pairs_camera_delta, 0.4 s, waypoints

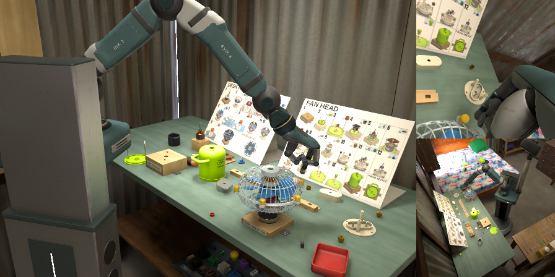R 270 91 1072, 0 94 33, 100 3 -8, 0, tips 21 44 80, 17 48 125, 6 44 75. Base. Camera 615, 0 -94 -33

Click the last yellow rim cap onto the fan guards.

position x=+1 y=+5 z=+7 rotation rx=+0.0 ry=-0.5 rz=-0.2 thumb thumb_x=+0 thumb_y=+0 thumb_z=+0 index index_x=+0 index_y=-1 index_z=+0 middle middle_x=+0 middle_y=+0 middle_z=+0 | base forward=+0 left=+0 turn_left=+0.0
